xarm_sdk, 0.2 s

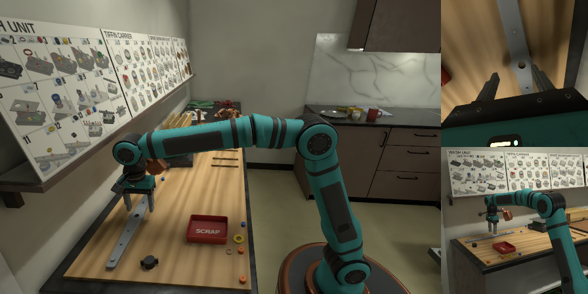R 853 35 62, 0 0 -100, 100 -3 0, 68. Camera 574 647 579, 1 -91 -42, -100 -2 2
arm.set_servo_cartesian([853.4, 34.5, 62.1, -179.9, 0.0, 88.1])
arm.set_gripper_position(522)

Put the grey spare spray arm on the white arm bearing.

arm.set_servo_cartesian([853.5, 36.0, 60.0, -180.0, -0.3, 88.2])
